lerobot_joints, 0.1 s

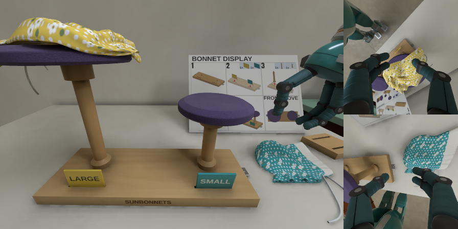R joints 120 79 -124 101 -50 48 -63, 477 -267 142, 3 35 -94, -8 -93 -35, 50, tips 0 -34 145, 12 33 146, -12 33 146. L joints 126 84 -79 118 -57 99 106, 357 232 367, 0 1 -100, 74 68 0, 48, tips 0 33 146, 12 -32 146, -12 -32 147. Torso joints 461. Base. Head 0 23. Camera 199 0 263, 92 0 -40, 0 -100 0
{"right_j1.pos": 119.5, "right_j2.pos": 78.7, "right_j3.pos": -124.1, "right_j4.pos": 101.3, "right_j5.pos": -49.8, "right_j6.pos": 48.0, "right_j7.pos": -63.4, "right_grip.pos": 39, "right_thumb_x.pos": 0.0, "right_thumb_y.pos": -34.2, "right_thumb_z.pos": 144.9, "right_index_x.pos": 11.5, "right_index_y.pos": 32.6, "right_index_z.pos": 146.3, "right_middle_x.pos": -11.5, "right_middle_y.pos": 32.7, "right_middle_z.pos": 146.4, "left_j1.pos": 126.3, "left_j2.pos": 84.5, "left_j3.pos": -79.3, "left_j4.pos": 118.3, "left_j5.pos": -57.4, "left_j6.pos": 98.9, "left_j7.pos": 105.9, "left_grip.pos": 38, "left_thumb_x.pos": 0.0, "left_thumb_y.pos": 33.1, "left_thumb_z.pos": 145.7, "left_index_x.pos": 11.5, "left_index_y.pos": -32.2, "left_index_z.pos": 146.5, "left_middle_x.pos": -11.5, "left_middle_y.pos": -32.2, "left_middle_z.pos": 146.7, "t1.pos": 460.8, "forward.pos": 0.0, "left.pos": 0.0, "turn_left.pos": 0.0, "pan.pos": 0.1, "tilt.pos": 23.3}

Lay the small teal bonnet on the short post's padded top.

{"right_j1.pos": 119.4, "right_j2.pos": 74.1, "right_j3.pos": -124.4, "right_j4.pos": 100.0, "right_j5.pos": -58.4, "right_j6.pos": 51.1, "right_j7.pos": -57.4, "right_grip.pos": 40, "right_thumb_x.pos": 0.0, "right_thumb_y.pos": -34.5, "right_thumb_z.pos": 145.0, "right_index_x.pos": 11.5, "right_index_y.pos": 32.9, "right_index_z.pos": 146.4, "right_middle_x.pos": -11.5, "right_middle_y.pos": 33.0, "right_middle_z.pos": 146.4, "left_j1.pos": 124.3, "left_j2.pos": 93.2, "left_j3.pos": -78.1, "left_j4.pos": 122.3, "left_j5.pos": -57.0, "left_j6.pos": 100.9, "left_j7.pos": 91.8, "left_grip.pos": 38, "left_thumb_x.pos": 0.0, "left_thumb_y.pos": 32.7, "left_thumb_z.pos": 145.6, "left_index_x.pos": 11.5, "left_index_y.pos": -32.1, "left_index_z.pos": 146.4, "left_middle_x.pos": -11.5, "left_middle_y.pos": -32.7, "left_middle_z.pos": 146.9, "t1.pos": 462.5, "forward.pos": 0.0, "left.pos": 0.1, "turn_left.pos": 0.0, "pan.pos": 0.2, "tilt.pos": 23.3}
